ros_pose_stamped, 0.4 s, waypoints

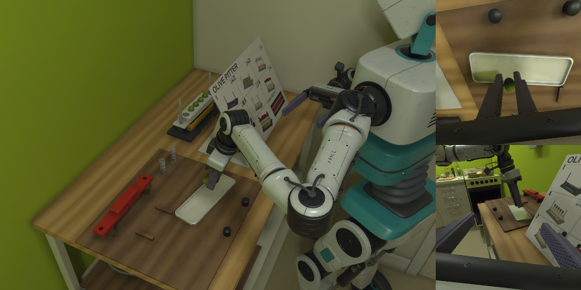R 274 145 157, -17 97 -16, 97 13 -21, 128. L 264 493 64, 25 8 -97, -52 85 -6, 21. Base. Camera -406 949 885, 63 -44 -64, -56 -83 2
right_pose: {position: {x: 0.2744, y: 0.1447, z: 0.1565}, orientation: {x: -0.550, y: -0.526, z: -0.363, w: 0.537}}
right_gripper: {position: 0.1280}
left_pose: {position: {x: 0.2638, y: 0.4932, z: 0.0641}, orientation: {x: -0.271, y: 0.954, z: 0.003, w: 0.130}}
left_gripper: {position: 0.0207}
base: {forward: 0.0000, left: 0.0000, turn_left: 0.000}

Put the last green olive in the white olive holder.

right_pose: {position: {x: 0.2747, y: 0.1450, z: 0.1564}, orientation: {x: -0.551, y: -0.526, z: -0.363, w: 0.537}}
left_pose: {position: {x: 0.3383, y: 0.4717, z: 0.1143}, orientation: {x: -0.430, y: 0.880, z: -0.165, w: 0.119}}
left_gripper: {position: 0.0192}
base: {forward: 0.0001, left: 0.0000, turn_left: 0.000}
